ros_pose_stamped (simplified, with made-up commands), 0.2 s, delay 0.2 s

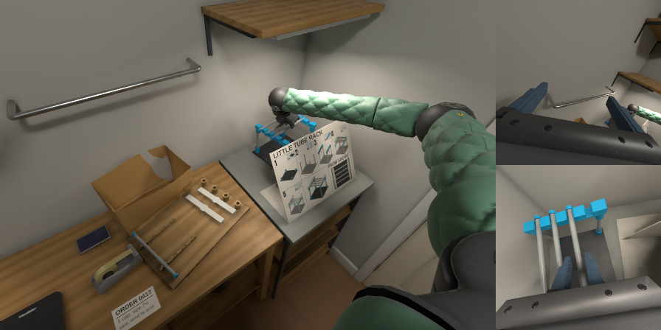R 885 -539 192, 26 -48 -84, -93 -36 -8, 25. L 620 331 680, 91 -40 -7, -39 -92 6, 110. Base. Head -22 45. Camera 137 -30 811, 65 -26 -71, -37 -93 0
right_pose: {position: {x: 0.8851, y: -0.5386, z: 0.1925}, orientation: {x: 0.786, y: -0.549, z: 0.253, w: 0.126}}
right_gripper: {position: 0.0245}
left_pose: {position: {x: 0.6198, y: 0.3315, z: 0.6798}, orientation: {x: 0.721, y: -0.127, z: 0.662, w: 0.159}}
left_gripper: {position: 0.1100}
base: {forward: 0.0000, left: 0.0000, turn_left: 0.000}
head: {pan: -0.381, tilt: 0.781}

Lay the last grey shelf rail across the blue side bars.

right_pose: {position: {x: 0.8554, y: -0.4752, z: 0.2113}, orientation: {x: 0.794, y: -0.536, z: 0.257, w: 0.125}}
left_pose: {position: {x: 0.6198, y: 0.3315, z: 0.6797}, orientation: {x: 0.721, y: -0.127, z: 0.663, w: 0.159}}
base: {forward: 0.0001, left: -0.0001, turn_left: 0.000}
head: {pan: -0.379, tilt: 0.780}
